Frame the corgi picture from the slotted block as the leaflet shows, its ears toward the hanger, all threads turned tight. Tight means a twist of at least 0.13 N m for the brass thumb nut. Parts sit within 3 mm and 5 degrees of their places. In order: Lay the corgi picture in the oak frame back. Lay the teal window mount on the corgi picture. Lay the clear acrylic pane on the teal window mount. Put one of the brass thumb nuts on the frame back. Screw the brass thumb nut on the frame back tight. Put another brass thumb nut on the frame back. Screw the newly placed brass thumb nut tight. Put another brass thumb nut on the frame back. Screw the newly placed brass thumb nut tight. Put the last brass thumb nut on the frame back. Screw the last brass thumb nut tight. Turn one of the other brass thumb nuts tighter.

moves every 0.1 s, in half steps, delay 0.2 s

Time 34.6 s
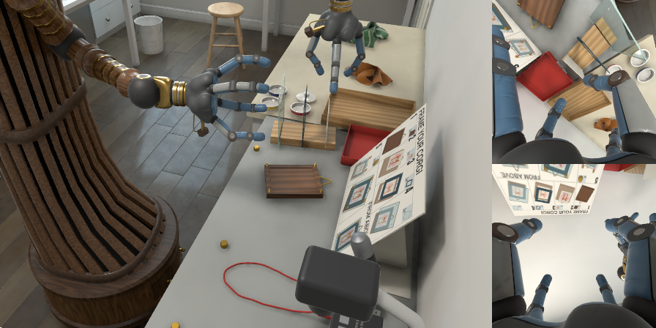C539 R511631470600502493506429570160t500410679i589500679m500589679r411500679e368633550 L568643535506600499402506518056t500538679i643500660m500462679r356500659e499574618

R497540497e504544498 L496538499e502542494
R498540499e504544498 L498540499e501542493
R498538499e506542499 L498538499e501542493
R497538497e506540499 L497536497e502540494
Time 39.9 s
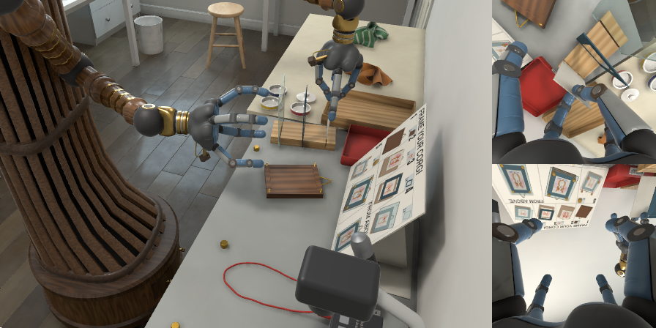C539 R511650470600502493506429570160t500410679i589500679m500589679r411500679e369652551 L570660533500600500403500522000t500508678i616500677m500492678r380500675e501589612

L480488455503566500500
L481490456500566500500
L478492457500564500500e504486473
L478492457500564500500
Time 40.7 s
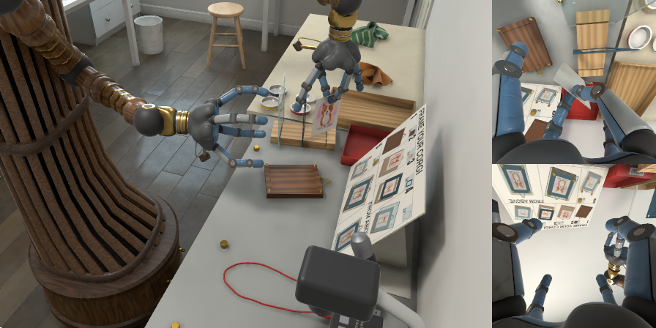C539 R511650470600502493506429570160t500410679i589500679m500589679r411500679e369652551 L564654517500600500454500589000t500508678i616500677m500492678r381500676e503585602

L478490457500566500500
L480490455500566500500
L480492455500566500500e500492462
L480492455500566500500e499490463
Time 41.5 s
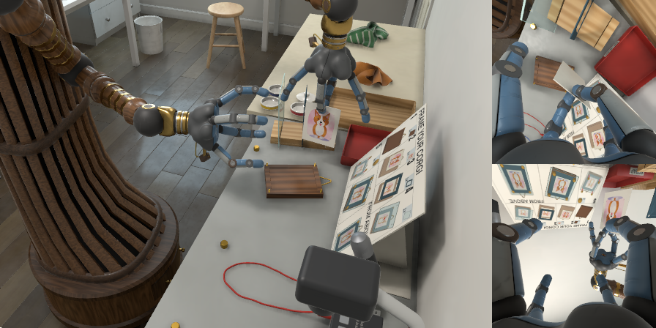C539 R511650470600502493506429570160t500410679i589500679m500589679r411500679e369652551 L555651497500600500556500583000t500508678i616500677m500492678r381500676e504579587

L480492458500566500500
L478492457500566500500
L478492457500564500500e496486458
L477490455501564498500
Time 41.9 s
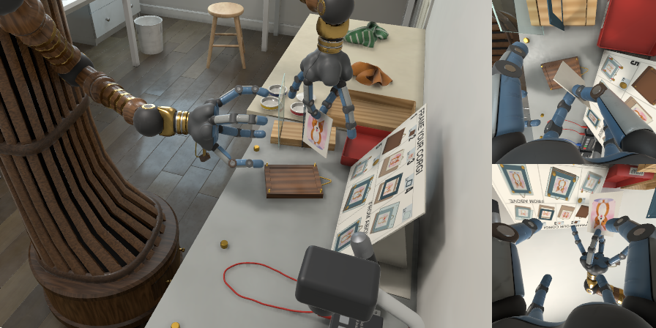C539 R511650470600502493506429570160t500410679i589500679m500589679r411500679e369652551 L551650488500600500589500545000t500508678i616500677m500492678r381500676e503579579

L471490453500558497500
L461494450498546499500
L454496452500528500500
L453498457500510500500
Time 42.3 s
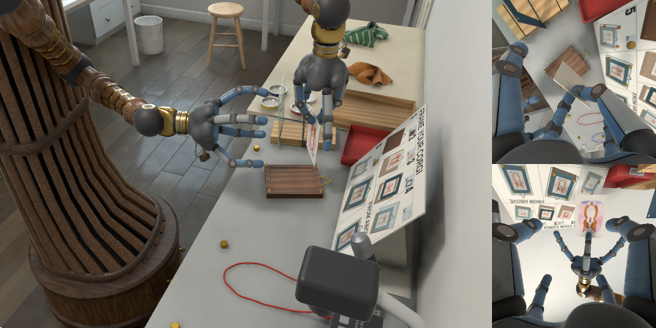C539 R511650470600502493506429570160t500410679i589500679m500589679r411500679e369652551 L546648478501600500600499501000t500508678i616500677m500492678r381500676e502577571

L458498466
L468498476e495498481
L480498486
hold
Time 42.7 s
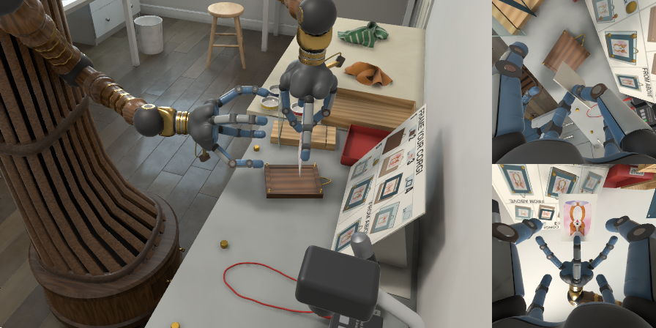C539 R511650470600502493506429570160t500410679i589500679m500589679r411500679e369652551 L537648469501600500600499493000t500508678i616500677m500492678r381500676e501577566

hold
hold
hold
L499498502500502500500m500519488r502500500
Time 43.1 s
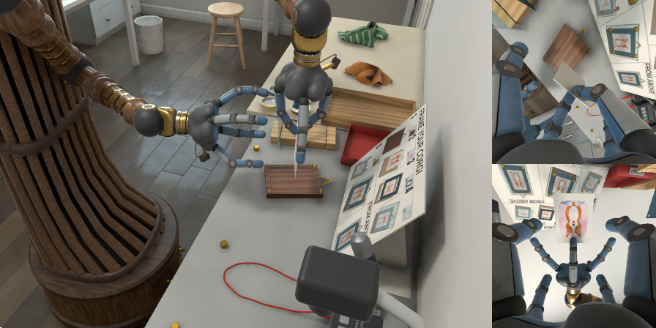C539 R511650470600502493506429570160t500410679i589500679m500589679r411500679e369651551 L536648468500600500600500493000t500508678i616500677m500492678r381500676e501576566

L497498503
L497498503r502500501
hold
hold
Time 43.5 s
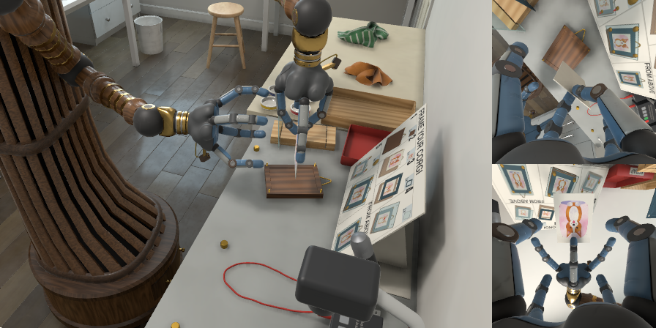C539 R511650470600502493506429570160t500410679i589500679m500589679r411500679e369651551 L536648468500600500600500492000t500508678i616500677m500492678r384500677e501577566

hold
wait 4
R517500498t500503500i499500500m500499500r501500500
R535500498498500499500t500505500i497500500m500497500r503500500e533512485
R547500497500500497500t500502500i499500500m500499500r501500500e541514484
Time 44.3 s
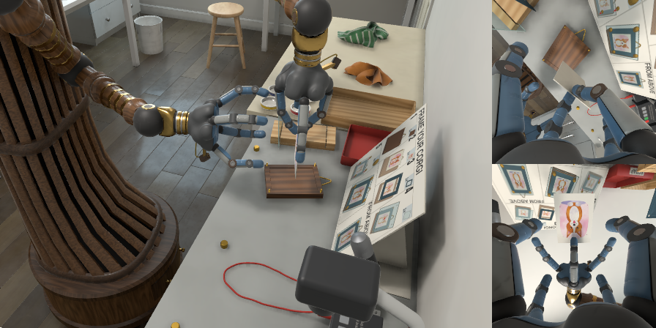C539 R511650470600502493506429570160t500410679i589500679m500589679r411500679e369651551 L536648468500600500600500492000t500508678i616500677m500492678r384500677e501577566

R552500496t500501500i498500500m500498500r502500500e542512483
R552500496t500501500i498500500m500498500r502500500e542512480
R549498496498502499500e540510479
R545498498t500499500i500500499m500501500r500500499e538508482
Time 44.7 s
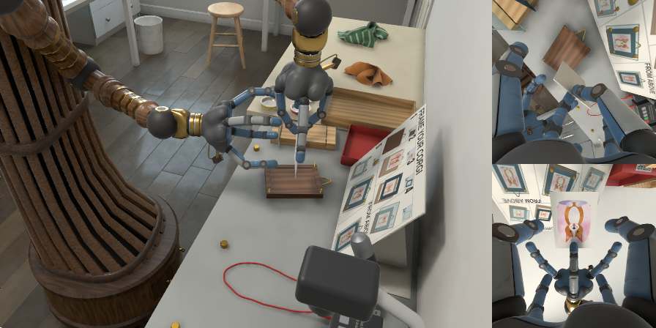C539 R521650469600500493505429570155t500413679i588500679m500588679r412500679e377654548 L536648468500600500600500492000t500508678i616500677m500492678r384500677e501577566

R538498497i501500500m500501500r499500500e535506485
R530498498501500498500e531504487
R521498499
R511498499500500500500
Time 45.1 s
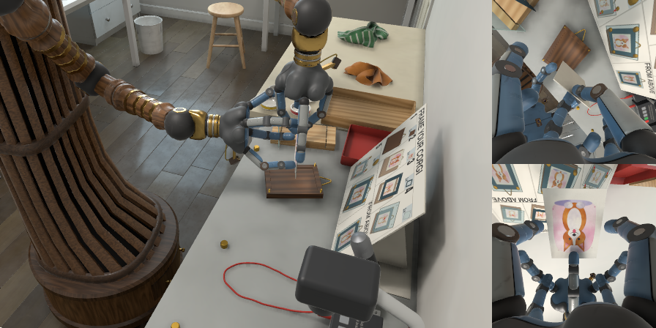C539 R533650468600500492506430571154t500413679i587500679m500587679r413500679e385656543 L536648468500600500600500492000t500508678i616500677m500492678r384500677e501577566

hold
hold
Rt500503500i498500500m500498500r502500500
R497498500t500509500i492500500m500492500r508500500
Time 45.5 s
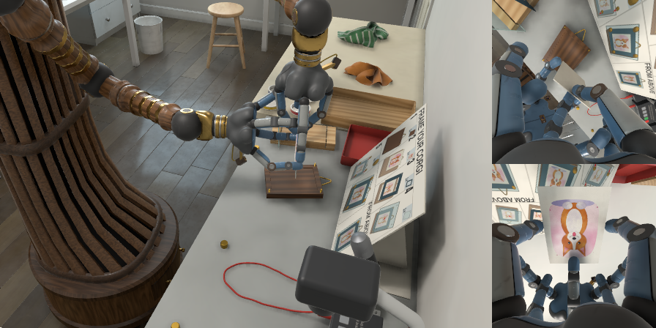C539 R535650468600500492505429571154t500413679i588500679m500587679r412500679e387656543 L536648468500600500600500492000t500508678i616500677m500492678r384500677e501577566

Rt500512500i488500500m500489500r512500500
Ri488500500m500489500r512500500
Rt500495500i499499500m500496500r504500500
Rt500496500i498498500m500501500r499500500
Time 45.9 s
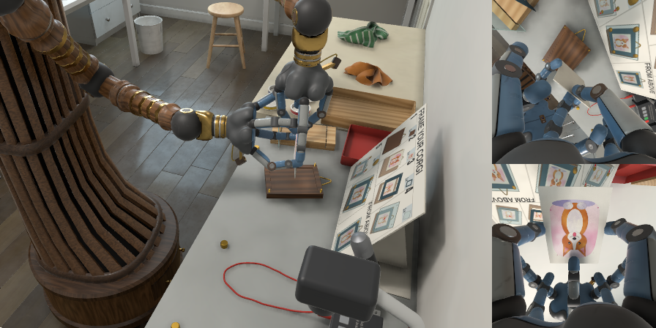C539 R535650468600500492505429571137t500421679i581502679m500577679r423500679e387656543 L536648468500600500600500492000t500508678i616500677m500492678r384500677e501576566

Rm500502500
Rt500504500i493499500m500498500r502500500
Ri493500500m500496500
Rr503500500
Rr502500500
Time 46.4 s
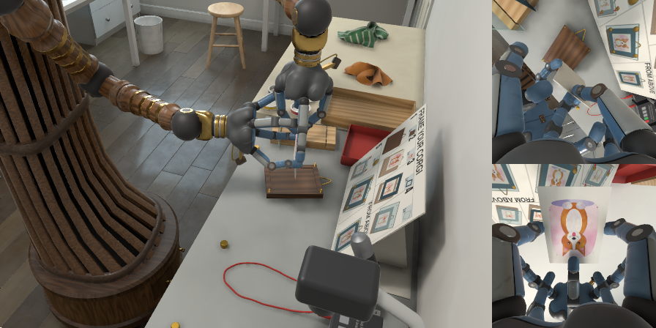C539 R535650468600500492505429571138t500418679i581500679m500576679r424500679e387656543 L536648468500600500600500492000t500508678i616500677m500492678r384500677e501577566

hold
Ri494498500
R499496502
hold
hold
Lt500486491m500518488
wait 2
Lt500493496m500509495
Lt500501500m500501500
Lm500499500
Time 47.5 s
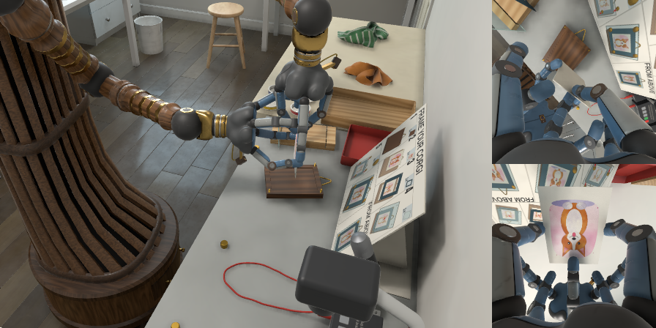C539 R535650468600500492505429571135t500418679i580501679m500573679r426500679e387656543 L536648468500600500600500492000t500508678i616500677m500492678r384500677e501576566

Lt500501500m500499500
Lt500501499m500498499
Lt500503500m500497500
Lt500510500i512500494m500490500r487500493
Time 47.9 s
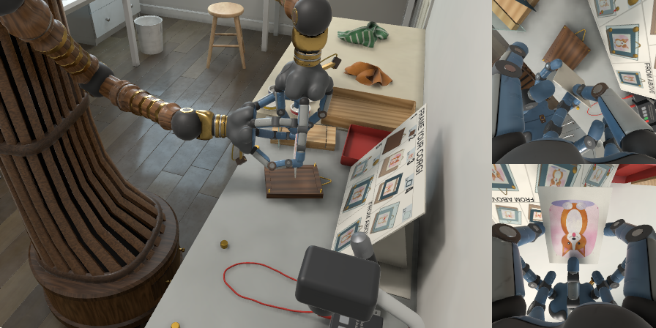C539 R535650468600500492505429571135t500418679i579501678m500573679r426500679e387656543 L536648468500600500600500492001t500510678i616500677m500490679r384500677e501577566

Lt500514500i517500491m500485500r483500491
Lt500510500i520500487m500488500r483500490
Lt500505501i515500489r485500490
Li513500490r488500491
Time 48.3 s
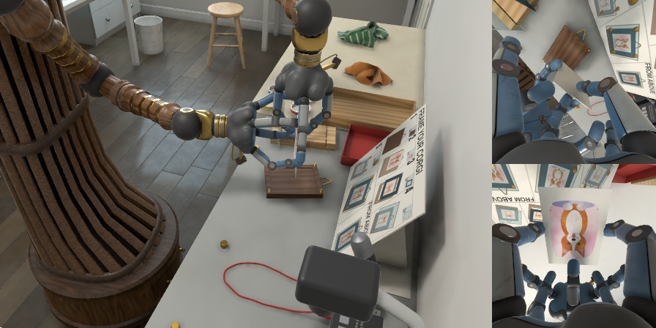C539 R535650468600500492505429571135t500418679i579501678m500573679r426500679e387656543 L536648468500600500600500492026t500523678i632500669m500478678r369500669e501577566

Li509500493r490500492
hold
Lr497500497
L499486502t500506500i501500499m500494501
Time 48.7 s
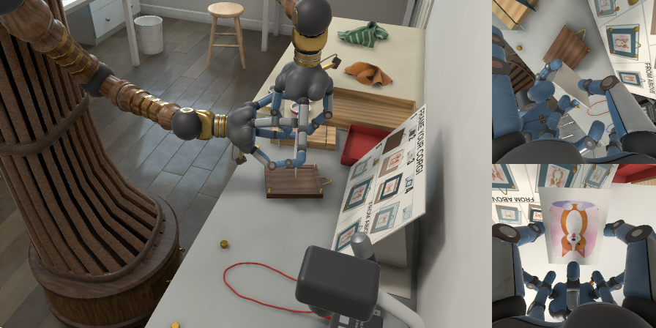C539 R535650468600500492505429571135t500418679i579501678m500573679r426500679e387656543 L536648468500600500600500492030t500525679i644500659m500475678r356500660e501577566

L500464500t500511500m500488501r498500498
L512442502500496500500t500512500m500488500
L532428508500490500500t500507500r496500496e499460489
L540440527500474500500e503464505
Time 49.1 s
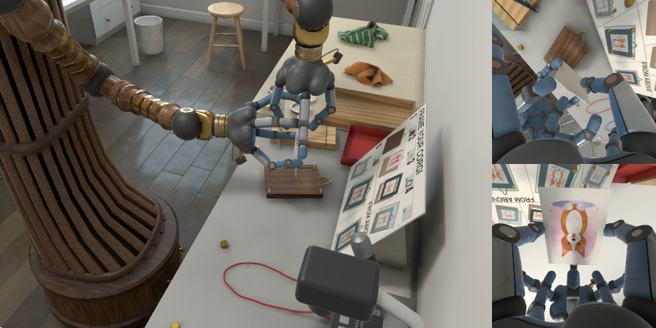C539 R535650468600500492505429571135t500418679i579501678m500573679r426500679e387656543 L537641468500600500600500493049t500535679i646500658m500466679r356500660e501573566

L531472556500448500500
L524498579500430500500r497500498
L522504584500426500500
R497498503 L517508584500426500500e511508568
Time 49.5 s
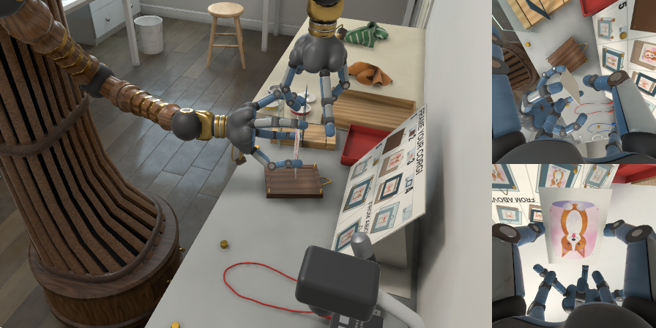C539 R535650468600500492505429571135t500418679i579501678m500573679r426500679e387657543 L545634479501600500596499528056t500538679i646500658m500462679r356500660e503570575

Ri497497501m497499500 L516508582500426500500
L519508585502426501500m505507499
Ri498498500m488494500 L521512589502426501500m506515497
L525514593503426500500m507525495e501512565
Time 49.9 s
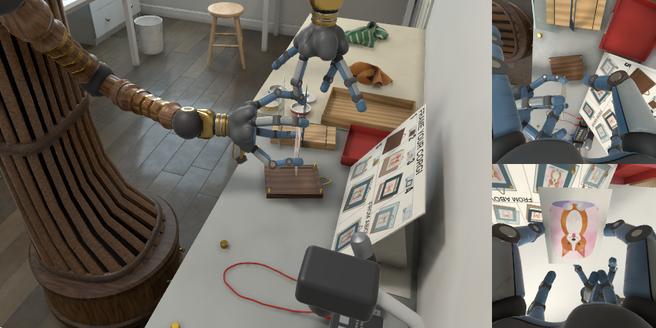C539 R536651470600500493506430572142t500418679i579501679m512580679r426500679e387656543 L547635494500600499571501571071t500538679i646500658m495447682r354500658e505571587

Ri495499500m484490501 L526516595506424499500m506536492e497506567
L517510586504426501500m505520494e495510560
L515506579502428501500m499501500e494514555
L518506579502428501500m498494502e493508553
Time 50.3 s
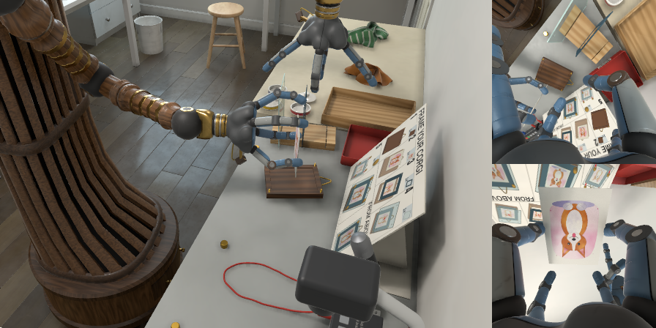C539 R535650469600500492506430571136t500419679i579502679m500574679r427500679e387656543 L553638515500600500514500599049t500538679i646500658m502469677r354500657e504575607

L517506581502426501500m498494502
L515506579500426500500m499496501
L517506578500426500500
Ri496497500 L517506578502428501500e487508548
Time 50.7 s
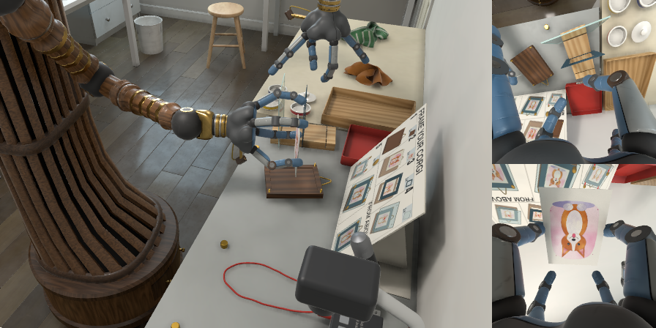C539 R535650469600500492505429571135t500419679i578502679m500574679r427500679e387656543 L556639531500600500465500594054t500537679i646500658m500464679r354500657e502576618

L516506575502430501500
L514506568501436498500
L512504561501444498500
L508504553502450501500e489508527
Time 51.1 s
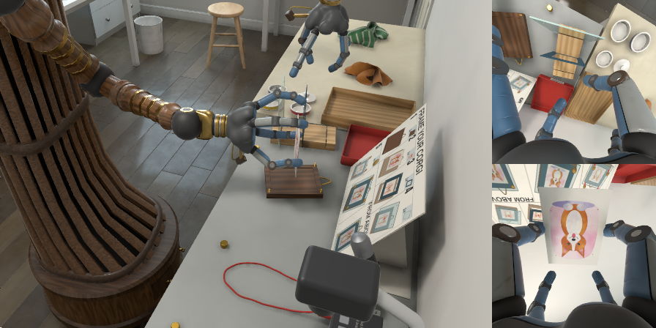C539 R535650469600500492505429571136t500418679i578502679m500574679r427500679e387656543 L561641549500600500418501557055t500537679i646500658m500462679r354500657e498580633

L507502545502456501500e491502521
L507500536500464500500e493500518
L504500529500472500500e494504513
L502500520500482500500
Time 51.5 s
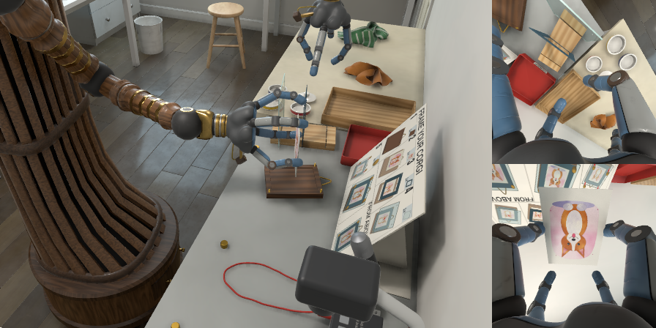C539 R535650469600500492505429571136t500418679i578502679m500574679r427500679e387656543 L563642560500600500404500526055t500537679i646500658m500462679r354500657e495581639

hold
hold
hold
L498498499
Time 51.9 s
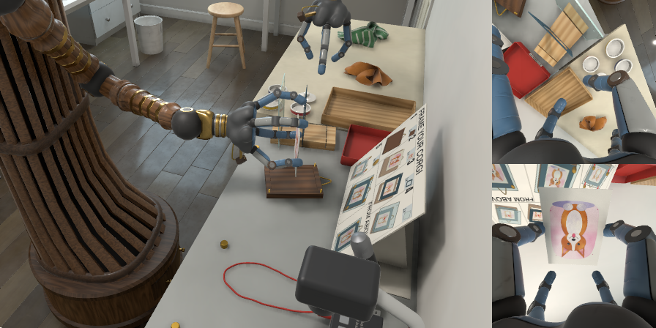C539 R535650469600500492505429571136t500418679i578502679m500574679r427500679e387656543 L564643563500600500402500518055t500537679i646500658m500462679r354500657e494582640

hold
Re488518477
Re471536453
Re466542444
Re469540444
